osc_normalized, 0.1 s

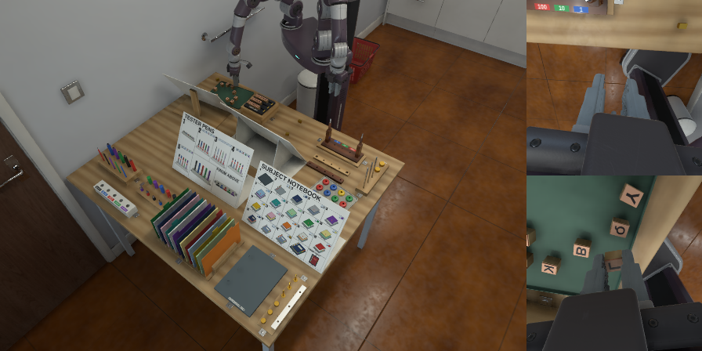R 448 -118 57, 1 0 -100, -51 -86 -1, 19. L 138 431 269, -1 0 -100, 35 -94 -1, 23. Base. Camera 1013 1646 1420, -24 -59 -77, -91 41 -3

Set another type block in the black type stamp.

[-0.013, 0.052, 0.073, 0.001, -0.002, 0.125, 0.72, 0.000, 0.000, 0.000, 0.000, 0.000, 0.000, 0.51, 0.000, 0.000, 0.000]
